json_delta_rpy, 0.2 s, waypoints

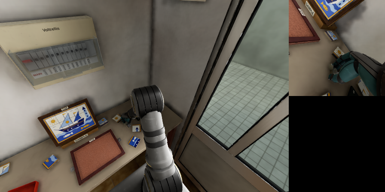R 481 -69 12, 0 0 -100, 96 29 0, 23, tips 13 21 105, 20 57 105, 5 56 105. Base. Camera 8 110 699, 61 -43 -67, -58 -82 0

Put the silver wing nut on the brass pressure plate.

{"arm": {"position": {"x": 0.5, "y": 0.0, "z": -0.5}, "rotation": {"roll": 0.0, "pitch": -0.1, "yaw": 0.0}, "grip": 0.17, "thumb": {"thumb_x": 0.0, "thumb_y": 5.0, "thumb_z": 0.0}, "index": {"index_x": 0.0, "index_y": -4.0, "index_z": 0.0}, "middle": {"middle_x": 0.0, "middle_y": -5.0, "middle_z": 0.0}}, "base": {"forward": -0.1, "left": 0.1, "turn_left": 0.0}}
